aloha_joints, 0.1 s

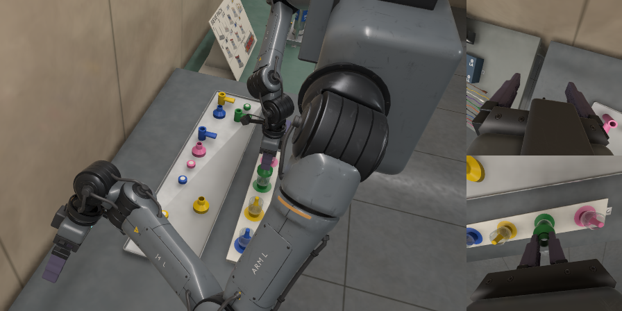R joints 59 55 -124 130 -46 -50 -31, 157 -239 119, 0 0 -100, 1 -100 0, 21. L joints 12 29 -34 106 32 -95 8, 502 298 221, 33 35 -88, 16 -94 -31, 94. Torso joints 651. Base. Camera 101 701 1010, 12 -72 -68, -96 -25 9
[0.207, 0.513, -0.597, 1.850, 0.562, -1.658, 0.147, 1.00, 1.033, 0.966, -2.168, 2.271, -0.809, -0.864, -0.533, 0.22, 0.651, 0.000, 0.000, 0.000]

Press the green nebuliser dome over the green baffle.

[0.207, 0.513, -0.597, 1.850, 0.562, -1.657, 0.147, 1.00, 1.015, 0.965, -2.173, 2.244, -0.764, -0.864, -0.576, 0.00, 0.651, 0.000, 0.000, 0.000]
